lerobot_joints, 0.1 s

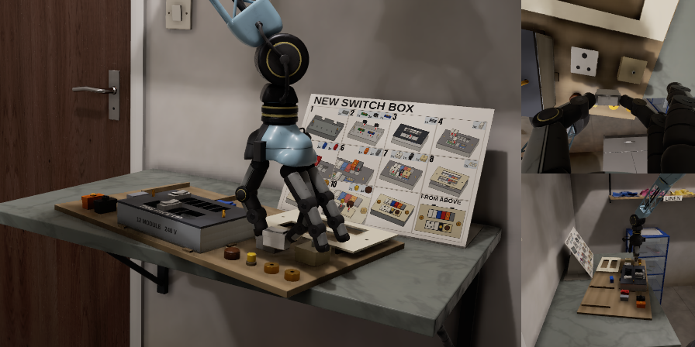R joints 37 46 -13 96 13 38 39, 551 -521 76, 0 -3 -100, -9 -100 3, 40, tips 0 -33 175, 30 105 172, 0 30 177, -30 101 174. Torso joints 528. Camera -355 -970 374, 86 46 -20, 48 -88 4
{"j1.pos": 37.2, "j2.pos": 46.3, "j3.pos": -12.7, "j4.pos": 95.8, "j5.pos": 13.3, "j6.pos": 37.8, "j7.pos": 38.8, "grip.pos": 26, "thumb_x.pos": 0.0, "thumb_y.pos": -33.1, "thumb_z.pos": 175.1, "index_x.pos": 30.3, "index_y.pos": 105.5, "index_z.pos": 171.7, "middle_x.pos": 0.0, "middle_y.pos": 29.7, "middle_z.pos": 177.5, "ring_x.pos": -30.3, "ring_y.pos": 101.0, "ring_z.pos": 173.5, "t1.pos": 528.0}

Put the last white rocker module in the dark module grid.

{"j1.pos": 35.9, "j2.pos": 42.1, "j3.pos": -10.1, "j4.pos": 98.8, "j5.pos": 9.6, "j6.pos": 38.4, "j7.pos": 31.5, "grip.pos": 16, "thumb_x.pos": 0.0, "thumb_y.pos": -22.4, "thumb_z.pos": 172.2, "index_x.pos": 30.3, "index_y.pos": 104.4, "index_z.pos": 172.1, "middle_x.pos": 0.0, "middle_y.pos": 13.0, "middle_z.pos": 172.5, "ring_x.pos": -30.3, "ring_y.pos": 96.5, "ring_z.pos": 176.0, "t1.pos": 527.9}
